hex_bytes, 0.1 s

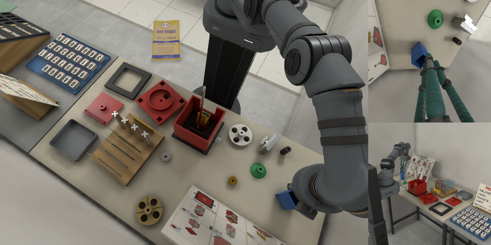R 335 624 65, 22 97 10, -39 0 92, 22. Base. Camera 754, -1 91 41, 100 1 0

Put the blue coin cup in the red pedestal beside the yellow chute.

8027F38798117FA836D3D800800800
